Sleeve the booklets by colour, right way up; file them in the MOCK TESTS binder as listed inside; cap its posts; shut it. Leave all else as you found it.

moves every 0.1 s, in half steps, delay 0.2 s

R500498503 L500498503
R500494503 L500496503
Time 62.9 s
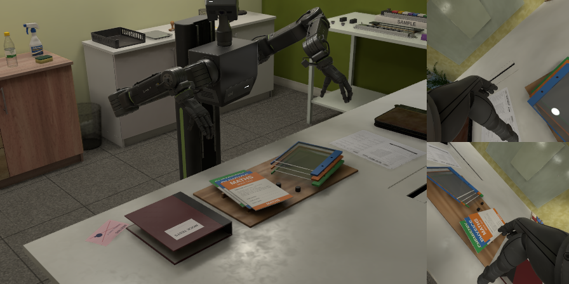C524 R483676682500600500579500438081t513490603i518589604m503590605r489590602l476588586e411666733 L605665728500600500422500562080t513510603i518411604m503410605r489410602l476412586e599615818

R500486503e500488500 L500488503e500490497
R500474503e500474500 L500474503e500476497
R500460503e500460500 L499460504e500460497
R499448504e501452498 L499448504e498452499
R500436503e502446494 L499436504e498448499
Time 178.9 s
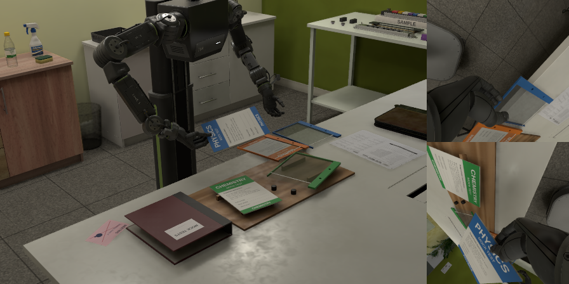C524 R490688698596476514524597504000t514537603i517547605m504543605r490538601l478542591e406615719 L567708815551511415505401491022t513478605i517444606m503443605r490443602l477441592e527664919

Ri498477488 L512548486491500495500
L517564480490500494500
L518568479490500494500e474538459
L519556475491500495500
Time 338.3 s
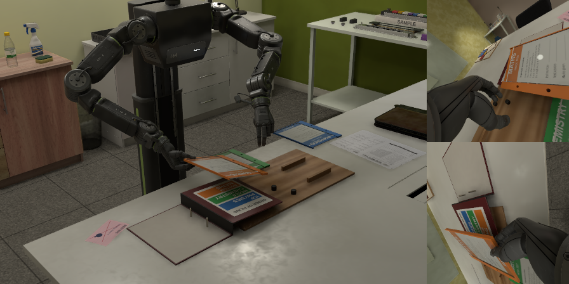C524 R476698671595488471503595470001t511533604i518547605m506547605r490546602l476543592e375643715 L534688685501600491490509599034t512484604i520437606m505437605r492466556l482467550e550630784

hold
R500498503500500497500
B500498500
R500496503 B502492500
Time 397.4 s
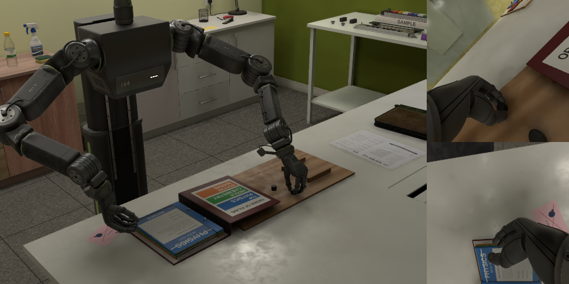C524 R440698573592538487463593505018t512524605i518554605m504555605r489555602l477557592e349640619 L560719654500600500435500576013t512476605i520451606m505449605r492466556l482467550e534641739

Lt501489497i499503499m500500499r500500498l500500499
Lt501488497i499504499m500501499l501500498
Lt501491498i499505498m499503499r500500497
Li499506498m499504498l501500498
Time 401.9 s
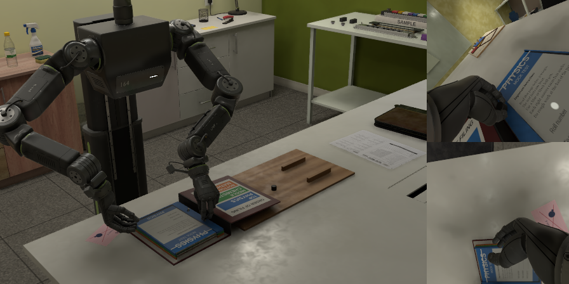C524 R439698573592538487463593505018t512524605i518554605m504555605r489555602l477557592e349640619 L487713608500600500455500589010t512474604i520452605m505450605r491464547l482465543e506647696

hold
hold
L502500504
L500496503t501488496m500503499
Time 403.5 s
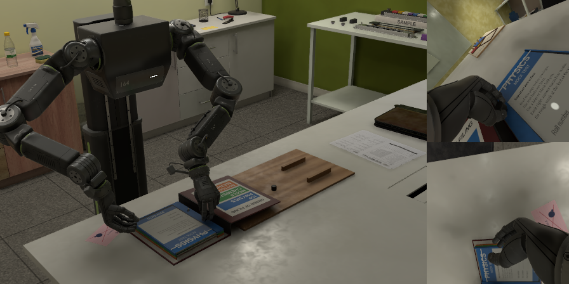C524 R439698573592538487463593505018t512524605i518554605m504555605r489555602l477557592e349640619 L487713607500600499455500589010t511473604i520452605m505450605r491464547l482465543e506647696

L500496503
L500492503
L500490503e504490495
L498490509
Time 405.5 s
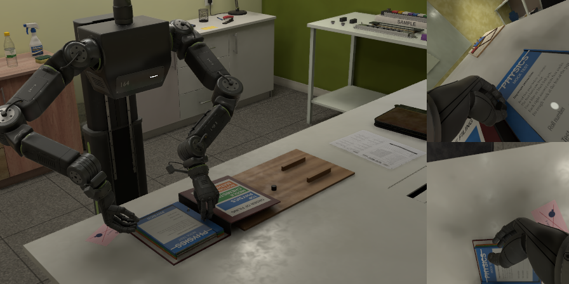C524 R440698573592538487463593505018t512524605i518554605m504555605r489555602l477557592e349640619 L487713608500600500455500589010t512474604i520452605m505450605r491464547l482465543e507647696

L498500493
L500506497
L499508502500500500500
L500510503
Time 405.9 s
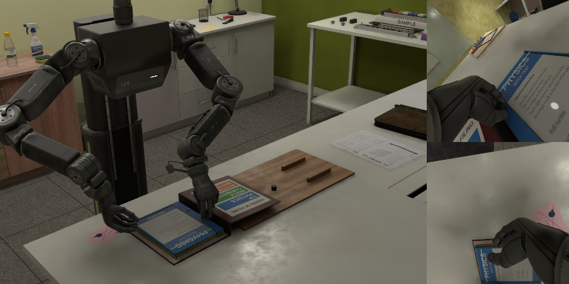C524 R439698573592538487463593505018t512524605i518554605m504555605r489555602l477557592e349640619 L486712607500600500455500589010t512474604i520452605m505450605r491464547l482465543e506647695

hold
hold
hold
L502500504
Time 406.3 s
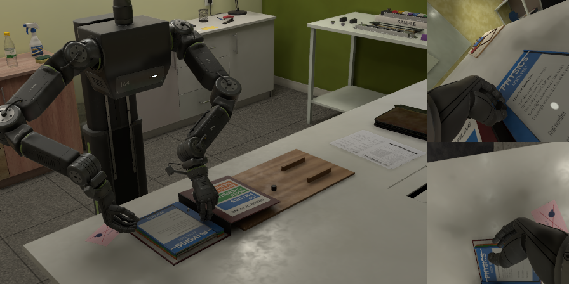C524 R439698573592538487463593505018t512524605i518554605m504555605r489555602l477557592e349640619 L486713607500600500455500589010t512474604i520452605m505450604r491464547l482465543e505647695

L502496504
L502492504
L502490504
L505490507
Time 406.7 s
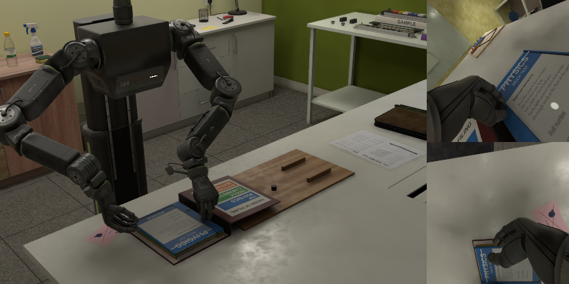C524 R439698573592538487463593505018t512524605i518554605m504555605r489555602l477557592e349640619 L486713607500600500455500589010t512474604i520452605m505450604r491464547l482465543e505647695

L506494508
L506500508
L503506505
L503508503
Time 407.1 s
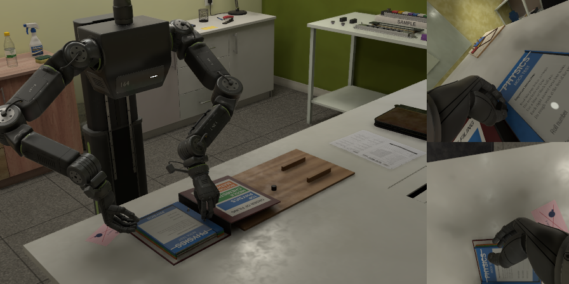C524 R440698573592538487463593505018t512524605i518554605m504555605r489555602l477557592e349640619 L487712608500600500455500589010t512474604i520452605m505450605r491464547l482465543e507647696

L500510503
hold
hold
hold
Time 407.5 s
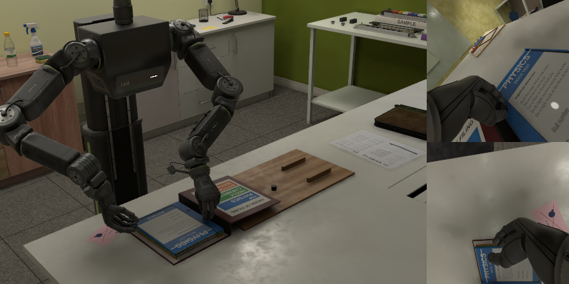C524 R440698573592538487463593505018t512524605i518554605m504555605r489555602l477557592e349640619 L487713608500600500455500589010t512474604i520452605m505450605r491464547l482465543e506647696

hold
Lt501494499i499504499m500502500
Lt500501500i500501500m500501500
Li500499500m500499500
Lt500501500i500499500m500498500
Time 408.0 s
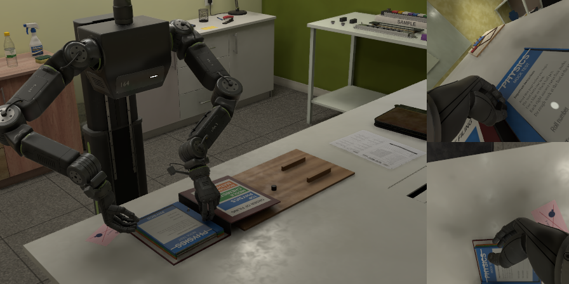C524 R440698573592538487463593505018t512524605i518554605m504555605r489555602l477557592e349640619 L487714608500600500455500589010t512474604i520452605m505450605r491464547l482465543e506648696

Lt500501500i500498500m500497500
Lt500502500i500497500m500497500
Lt501505500i500492500m500495500r500500502l500501503
Lt501504500m500495500r500501503l500501502
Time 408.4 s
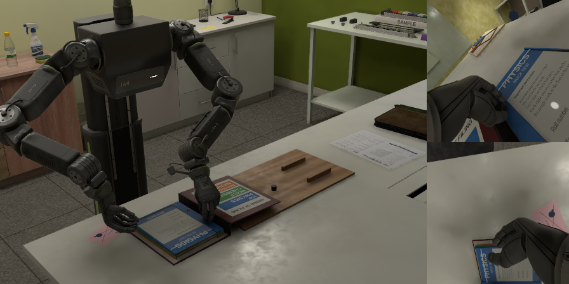C524 R440698573592538487463593505018t512524605i518554605m504555605r489555602l477557592e349640619 L487714608500600500455500589014t512476604i520450606m505448605r491464547l482465543e506648696

Lt501502500r500502506l501502505
Lr500501503l500501503
Lr500500502l500500503
Lr500500502l500500501
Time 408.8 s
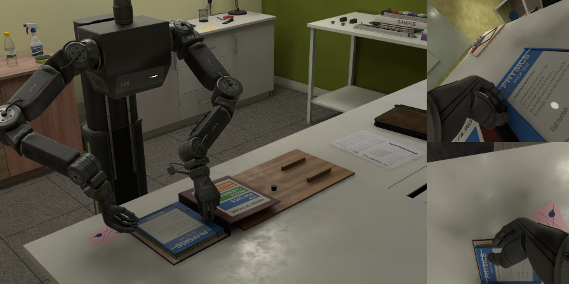C524 R440698573592538487463593505018t512524605i518554605m504555605r489555602l477557592e349640619 L487714608500600500455500589025t512480604i520442606m505442605r491466550l482466546e506648696

L500486503l501500501
L500464503l501500501
L504458495493500496500r500500502e514482496
L509476481479500490500l500500501e504494498
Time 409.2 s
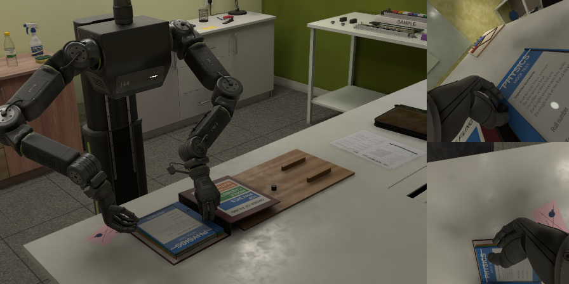C524 R440698573592538487463593505018t512524605i518554605m504555605r489555602l477557592e349640619 L487713608500600500455500589025t513480604i521442606m505442605r491466553l482467548e506648696

L508500478475500486500
L505516485
L501522496
L500522503
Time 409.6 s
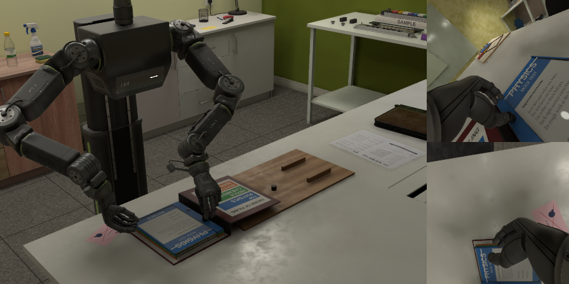C524 R440698573592538487463593505018t512524605i518554605m504555605r489555602l477557592e349640619 L489710605505599490455512589025t513480604i521442606m505442605r491466555l482467550e508646696

L502526504
L503532503
L503534503t500503501
L504534501t500504502
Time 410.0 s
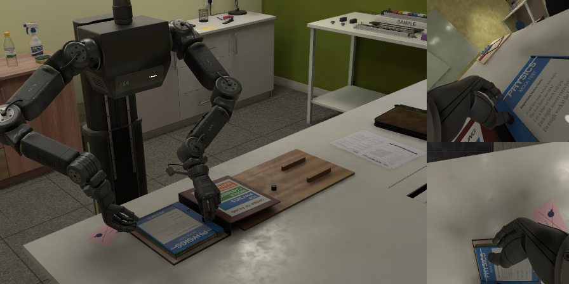C524 R439697574592537487463593505018t512524605i518554605m504555605r489555602l477557592e349640619 L488711604506599488456514589023t513477603i521442606m505442605r491466555l482467550e506648696

Lt500505502
Lt501507503
L507532498498500499500t501508503
Lt501509503
L507532501t502509504
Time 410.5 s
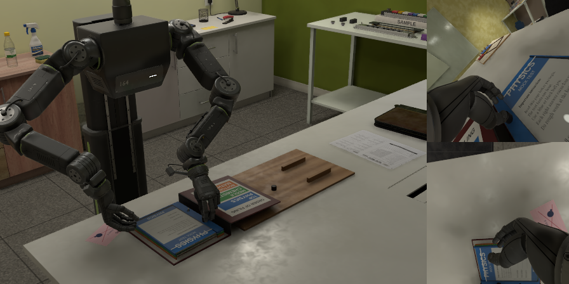C524 R439697574592537487463593505018t512524605i518554605m504555605r489555602l477557592e349640619 L488711605506599488456513589021t512476603i521442606m505442605r491466555l482467550e505648696

Lt502510504
Lt502511503
hold
L506518500t502513502
L506488500t502513502
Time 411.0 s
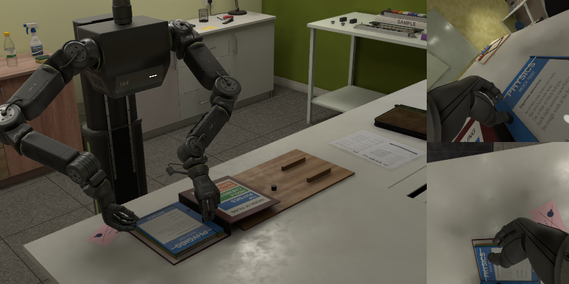C524 R439697574592537487463593505018t512524605i518554605m504555605r489555602l477557592e349640619 L488711605505599488456513589021t512476604i521442606m505442605r491466555l482467550e506648696

L504474501t502514502
L500474503
L497482513503500503500t499499500e508486497
L493498523515500507500t499492499
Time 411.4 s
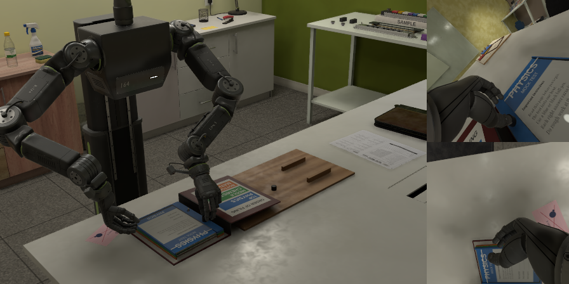C524 R440698572592538487463593506018t512524605i518554605m504555605r489555602l477557592e349640619 L489709604506599488456513589033t514488606i521442606m505442605r491466555l482467550e507648697

L492512525521500510500
L494522519519500509500t499494499
L498526511
L499530507506500502500
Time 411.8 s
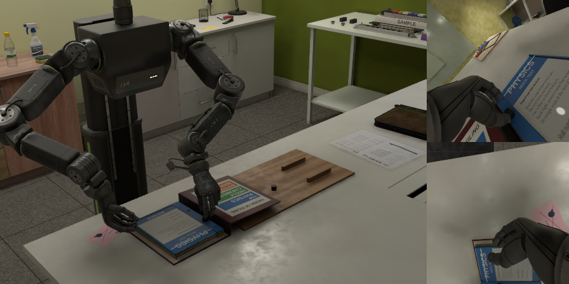C524 R439698573592538487463593505018t512524605i518554605m504555605r489555602l477557592e349640619 L488709607502600496455504589027t513482605i521442606m505442605r491466555l482467550e508646696

L499524504502500501500
L500514503
L500504503
hold
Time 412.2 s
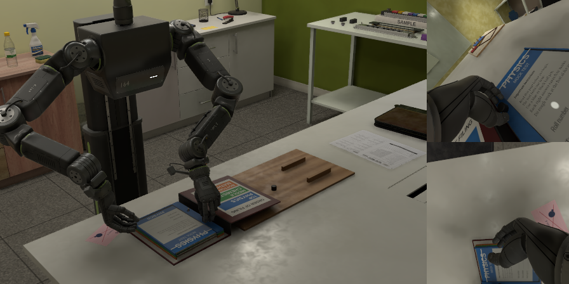C524 R440698573592538487463593505018t512524605i518554605m504555605r489555602l477557592e349640619 L487714608500600500455500589025t513480605i521442606m505442605r491466555l482467550e506647696

Lt500494499i499506499m500504500
Li499506499
Lt500495500i500505500m500505500
Lt500496500i500504500m500505500
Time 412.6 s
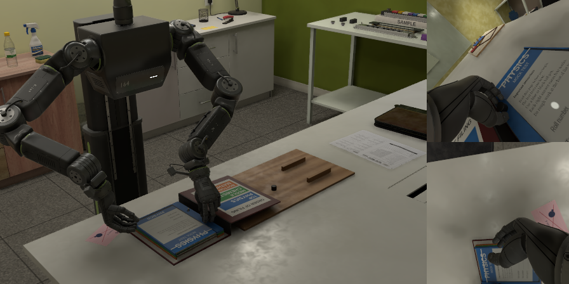C524 R440698573592538487463593505018t512524605i518554605m504555605r489555602l477557592e349640619 L487715608500600500455500589020t513477605i520445605m505444605r491466555l482467550e506648696

Lt500502500i500504500m500505500
Li500505500m500505500
Lt500497499i499500500m501500500
Lt501491498i499502499m500502498r500500499
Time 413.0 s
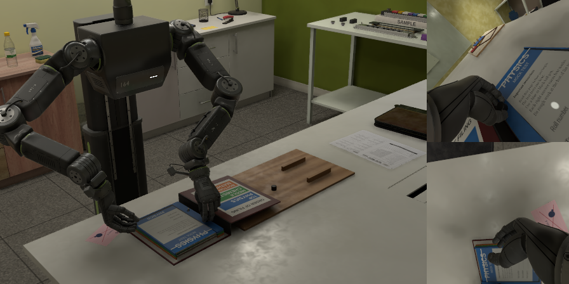C524 R439698573592538487463593505018t512524605i518554605m504555605r489555602l477557592e349640619 L487714608500600500455500589014t513476605i520449605m505449605r491466555l482467550e506648696

Lt501487497i499504498m500504498r500500497l501500498
Lt501487497i499506498m500505498
L500496503m500505498
L500492503r500500498l500500498
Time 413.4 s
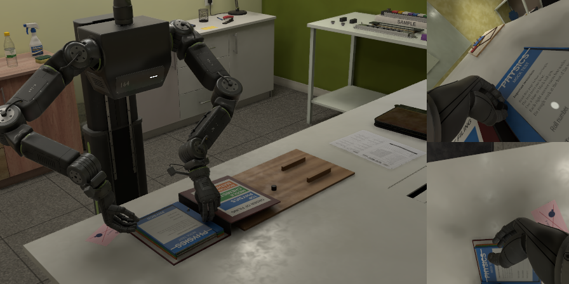C524 R440698573592538487463593505018t512524605i518554605m504555605r489555602l477557592e349640619 L487715608500600500455500589011t513474604i520450605m505450605r491466553l482467548e506648696

L502490501r500500498
L502490501r500500498l500500498
hold
Lr500500498l500499498
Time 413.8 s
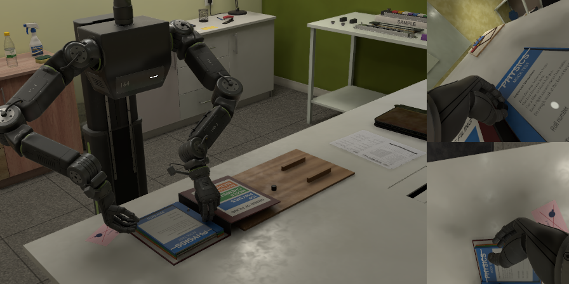C524 R440698573592538487463593505018t512524605i518554605m504555605r489555602l477557592e349640619 L487714608500600500455500589011t513474605i520450605m505449605r492466551l482467546e506647696

hold
hold
L500498503t500494499i500503499m500503499
L500502503t500499500i500500501m500501500r500500501l500501501
Lt500501500i500499500m500499500
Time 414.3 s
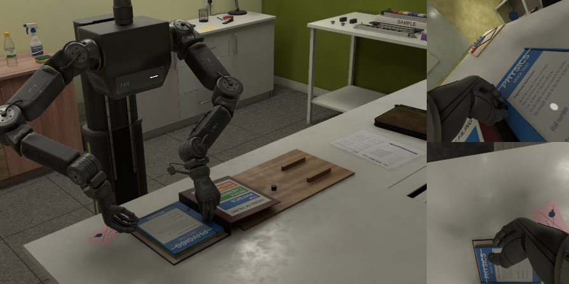C524 R440698573592538487463593505018t512524605i518554605m504555605r489555602l477557592e349640619 L488714608500600500455500589011t513474605i520449605m505449605r492466549l482466544e506647696

L499500504t500501500i500498500m500498500
Lt500502499i500498499m500498499
Lt500502500i500497500m500497500
L500500503t500503500i500496500m500497500
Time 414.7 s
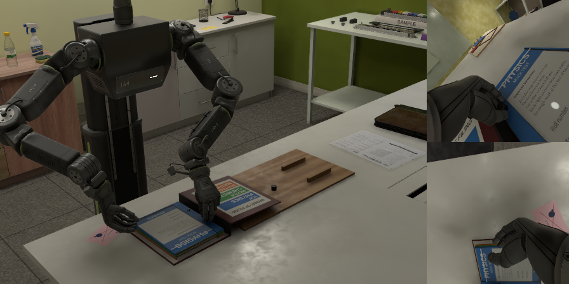C524 R440698573592538487463593505018t512524605i518554605m504555605r489555602l477557592e349640619 L488714608500600500455500589015t513476605i520448606m505447606r492466550l481467545e506647696

Lm500497500r500500501l500500501
Lr500500502
L500494503
L500470503r500500502l501500501
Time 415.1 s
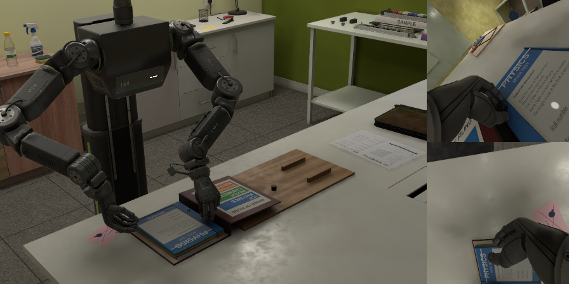C524 R440698573592538487463593505018t512524605i518554605m504555605r489555602l477557592e349640619 L488714608500600500455500589022t513478605i520444606m505444605r492466551l481467546e506648696

L500444503t500502500i500498500m500498500l501500501
L503424505t500506500i500494500m500494500r500500502l500500501e528464498
L511418512500498500500l500500501e536460505
L534434535500496500500r500500502l500500501e548466524
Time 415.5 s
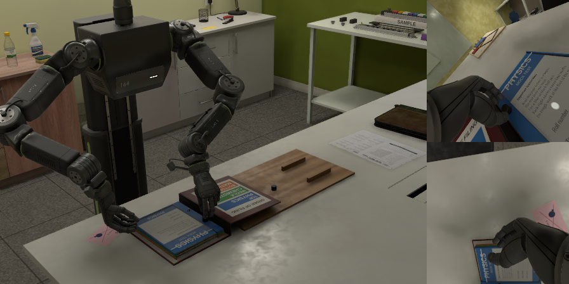C524 R440698573592538487463593505018t512524605i518554605m504555605r489555602l477557592e349640619 L488708608500600500455500589024t512479605i520442606m506442605r492466553l482467547e508646696

L558456558500492500500l500500501e560478550
L578478575502490501500r500500502l500500501e566488568
L585490582502490501500l500500501e563492576
L588496585502488501500e560492581
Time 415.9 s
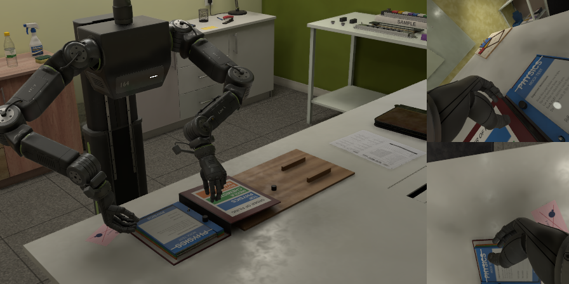C524 R439698573592538487463593505018t512524605i518554605m504555605r489555602l477557592e349640619 L494698614500600499452501588034t512484605i520438606m506438605r492467555l482467548e516640701

L588500585500488500500l501501501e554490584
L590500586500488500500e547488586
L590500586500488500500e541486586
L588498587500488500500
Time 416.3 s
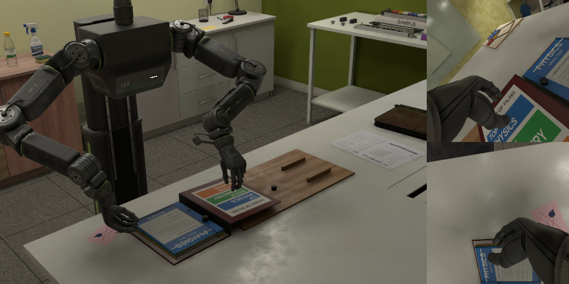C524 R440698573592538487463593505018t512524605i518554605m504555605r489555602l477557592e349640619 L510697629500600500446500584034t512484605i520438606m506438605r492467556l482467549e527639715

L587500586500488500500
L587500586503490500500
L588500585503490500500
L588504585500488500500e517476581
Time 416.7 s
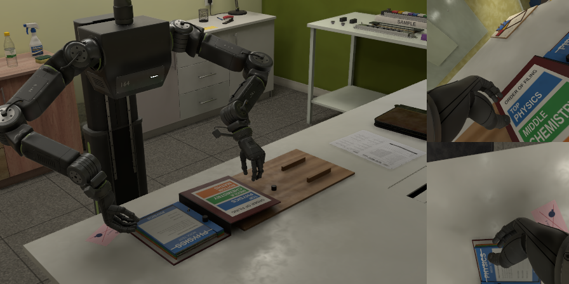C524 R440698573592538487463593505018t512524605i518554605m504555605r489555602l477557592e349640619 L525697644500600499440501580034t512484605i520438606m506438605r492467556l482468550e534636732

L585510582500488500500
L562526562
L538538538
L517532517500498500500
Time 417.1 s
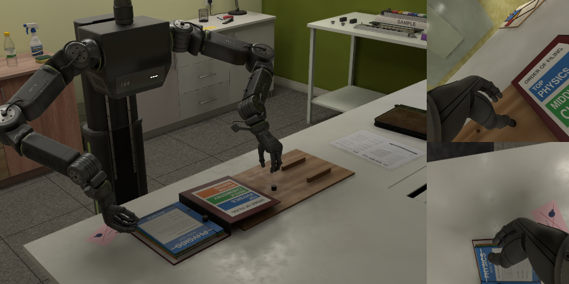C524 R440698573592538487463593505018t512524605i518554605m504555605r489555602l477557592e349640619 L541699658500600500435500576034t512484605i520438606m506438605r492467556l482468550e538632747

hold
hold
hold
L499528504
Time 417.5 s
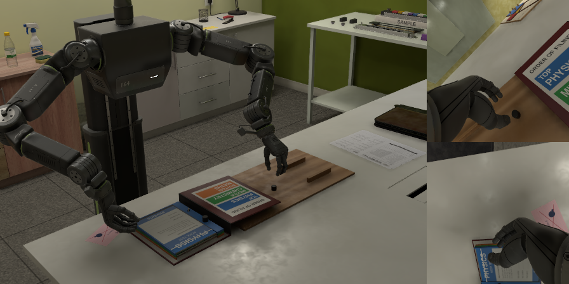C524 R440698573592538487463593505018t512524605i518554605m504555605r489555602l477557592e349640619 L544703661500600500434500575034t512484605i520438606m506438605r492467556l482468550e537633750

L499556504
L499568504
L500560503
L500548503
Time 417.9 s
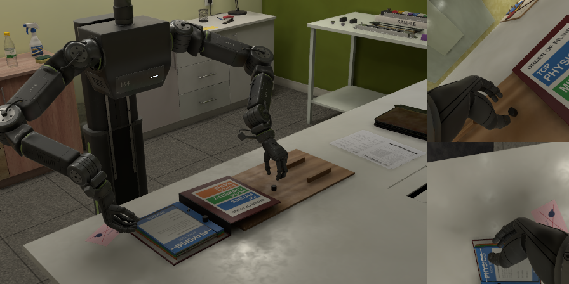C524 R440698573592538487463593505018t512524605i518554605m504555605r489555602l477557592e349640619 L544709661500600500434500575034t512484605i520437606m506438605r492467556l482468550e537636750

L499540502
L499526502
L499512502
hold
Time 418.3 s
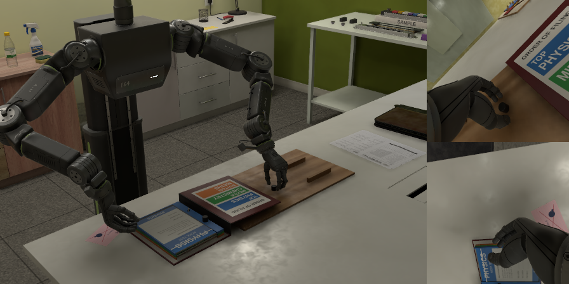C524 R440698573592538487463593505018t512524605i518554605m504555605r489555602l477557592e349640619 L544718662500600500434500575034t512484605i520437606m506438605r492467556l482468550e535640748

Lt500496500i500504500m500503500
Lt500494500i500506500m500505500
Lt500494500i500506500m500505500
Lt500494500i500506500m500505500
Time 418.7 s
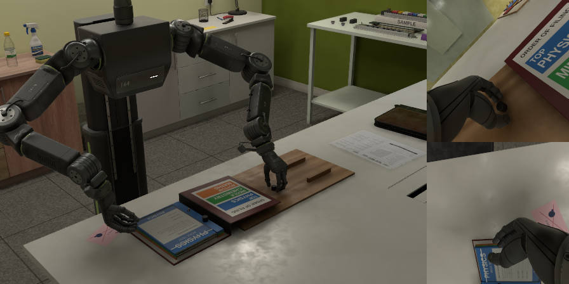C524 R440698573592538487463593505018t512524605i518554605m504555605r489555602l477557592e349640619 L544719662500600500434500575030t513482605i520440606m505439605r492467556l482468550e534641747

Lt500495500i500506500m500505500
Lt500495500i500506500m500505500
Lt500495500i500506500m500505500
Lt500494500i500507500m500505500
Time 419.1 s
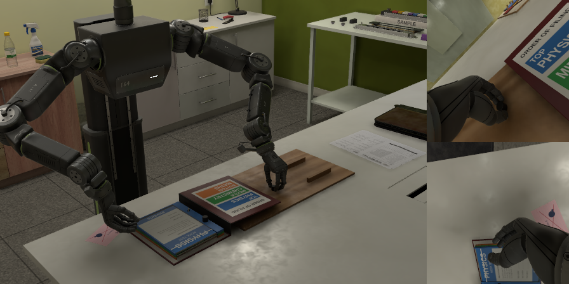C524 R440698573592538487463593505018t512524605i518554605m504555605r489555602l477557592e349640619 L544719662500600500434500575016t513475605i520447606m505446605r492467556l482468550e534641747

Lt500498499i500503499m500501500
Lt501493498i499503499m500502499r500500499
Lt502488496i498505498m499504498r500500498l500499498
Lt502485495i498506497m499505497r500500497l500500498
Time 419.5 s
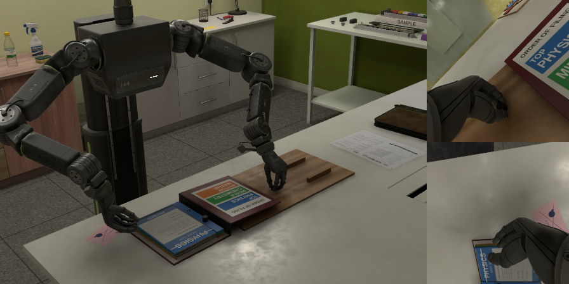C524 R440698573592538487463593505018t512524605i518554605m504555605r489555602l477557592e349640619 L544719662500600500434500575012t512475605i521451606m506448606r492467556l482468550e534641747

Li498507497l501500498
Li499508497m500506497r500500497l501500498
Lm500506498
Lr500500498l500500498
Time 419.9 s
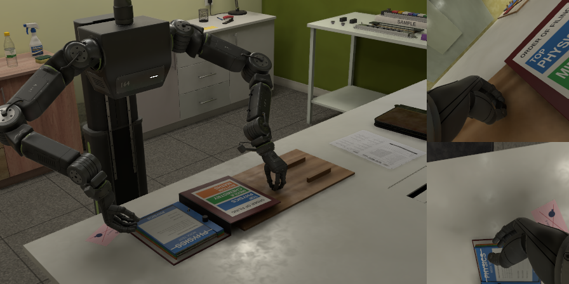C524 R440698573592538487463593505018t512524605i518554605m504555605r489555602l477557592e349640619 L544719662500600500434500575010t513472604i520450606m505449605r492467553l483467547e534641747

Lr500500498l500500498
hold
L499492502r500500498l500499498e504492495
L499460502e510476504
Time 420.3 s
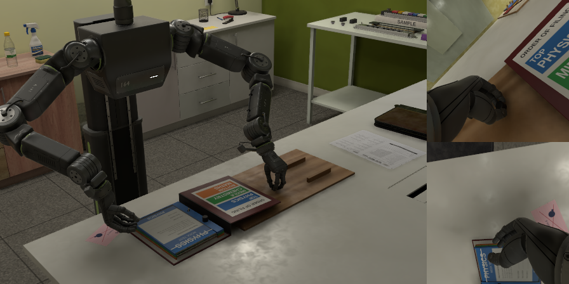C524 R440698573592538487463593505018t512524605i518554605m504555605r489555602l477557592e349640619 L544719662500600500434500575009t513472604i521451605m505449605r492467550l482467545e534641747

L499424502e516460512
L493402499r500499499l500499499
L484402494500504500500
L463422481500508500500
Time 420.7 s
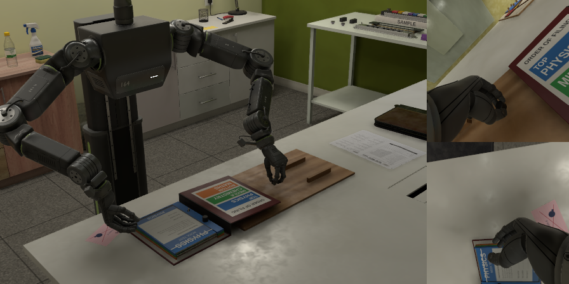C524 R440698573592538487463593505018t512524605i518554605m504555605r489555602l477557592e349640619 L544709661500600500434500575009t513472604i521451605m505449605r492467549l482466543e537636749

L440444469500514500500
L413470454500518500500r499499499
L394486445500522500500e493512435
L384496439500524500500e488516426
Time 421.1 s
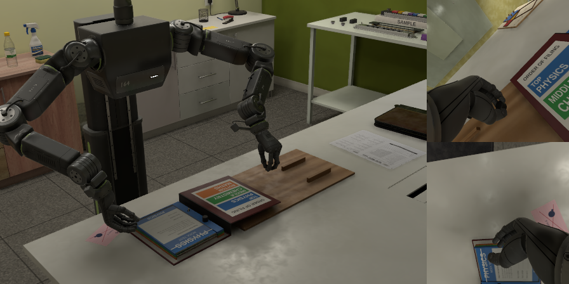C524 R440698573592538487463593505018t512524605i518554605m504555605r489555602l477557592e349640619 L535698656500600500440500580009t513472604i521451605m505449605r492466548l482465543e537633747

L382498437500526500500e483518419
L382498437500526500500e477522417
L381500439500526500500e471522414
L381500439499524502500e464522413
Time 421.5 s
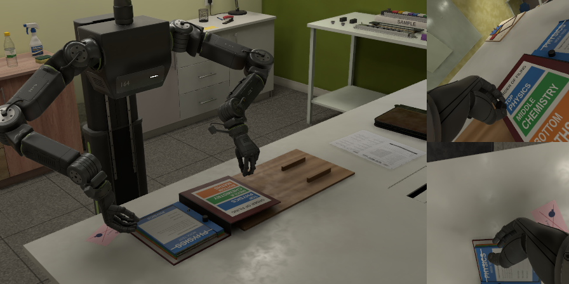C524 R440698573592538487463593505018t512524605i518554605m504555605r489555602l477557592e349640619 L517697646500600500451500587009t513472604i521451605m505449605r491465547l482465543e536635737

L381498439499524502500e460518412
L381498439499524502500e453516411
L384500439500526500500e449514413
L388508443500524500500e443516419
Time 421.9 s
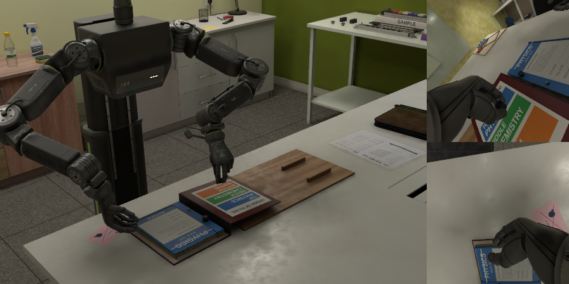C524 R440698573592538487463593505018t512524605i518554605m504555605r489555602l477557592e349640619 L496697635500600500464500593009t513472604i521451605m505449605r491465547l482465543e530639721

L403518450500522500500e443520432
L431538467499514502500e452526455
L462554483t501488496i498509497r500499499e465528480
L487546497
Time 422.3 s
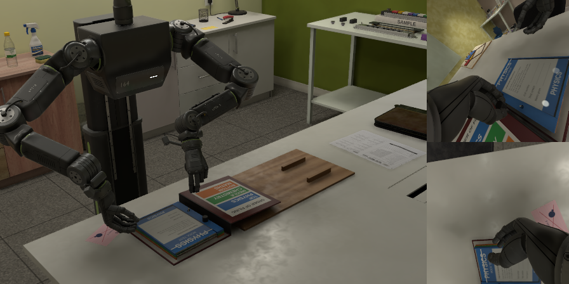C524 R439698573592538487463593505018t512524605i518554605m504555605r489555602l477557592e349640619 L477700625500600501478499598009t513472604i521451605m505449605r491465547l482465543e520642707

hold
hold
hold
hold
